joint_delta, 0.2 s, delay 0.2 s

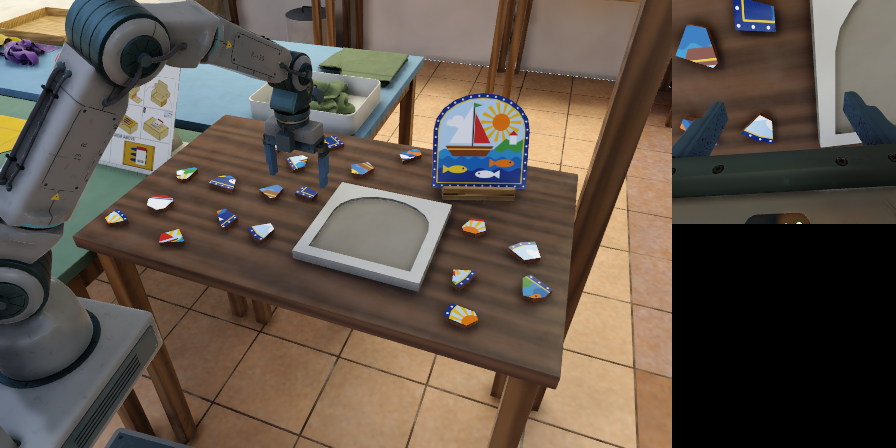R joints 53 35 31 92 -20 59 -5, 522 -281 111, -1 0 -100, -19 -98 0, 110. Torso joints 501. Base. Camera -323 -623 690, 75 23 -62, 27 -96 -3

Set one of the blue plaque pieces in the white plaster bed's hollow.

R419601485388466516561500 B500500500
